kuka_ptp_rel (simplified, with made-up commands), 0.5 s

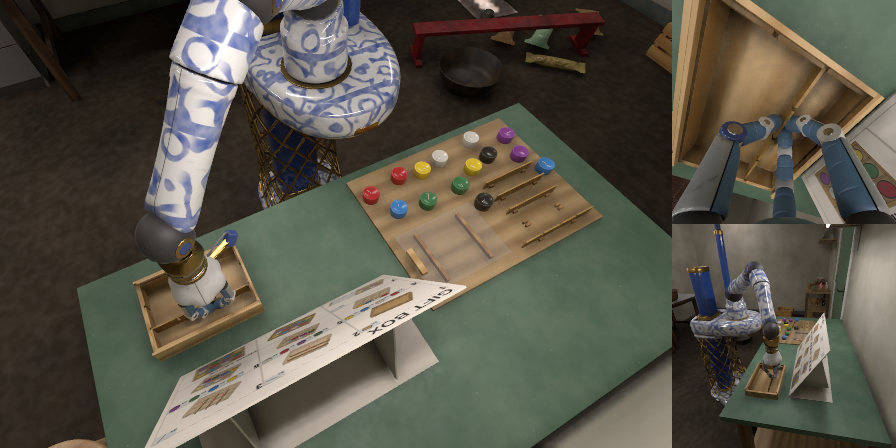R joints 38 57 -16 85 19 40 -61, 412 -401 810, -1 -2 -100, 100 0 -1, 4, tips 0 -12 147, 7 6 146, -7 6 146. Torso joints 567. Base. Camera 749 -318 1511, -46 25 -85, 47 88 0

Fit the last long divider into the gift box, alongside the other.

GRIP(20.0)
SET_thumb({thumb_x 0.0, thumb_y -6.6, thumb_z 0.7})
SET_index({index_x 7.3, index_y 3.2, index_z 1.6})
SET_middle({middle_x -8.7, middle_y 3.4, middle_z 1.7})
